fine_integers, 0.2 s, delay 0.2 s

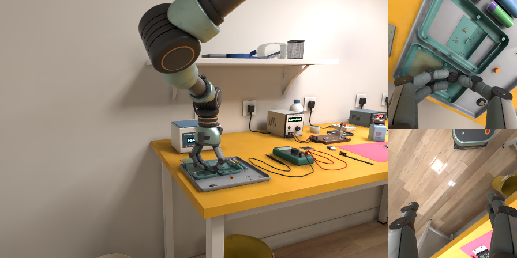R 544 -236 114, 0 0 -100, 0 100 0, 126, tips 0 -75 146, 12 74 147, -12 74 147. L 321 543 16, 0 0 -100, -24 -97 0, 14, tips 0 17 130, 12 -14 131, -12 -14 130. Camera -399 257 327, 89 41 -22, 42 -91 -1
54434,-23620,11385,9,-31396,38,12610,0,-7488,14559,1152,7362,14674,-1151,7362,14674,32135,54349,1561,-31155,3764,-10,1427,0,1737,13002,1151,-1362,13101,-1152,-1439,13032

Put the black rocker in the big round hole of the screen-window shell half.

54425,-23618,11397,9,-31407,21,12610,0,-7487,14560,1151,7360,14675,-1151,7360,14675,32152,54381,3526,-31156,3768,-4,2042,0,2027,12996,1152,-1809,13093,-1151,-1739,13032
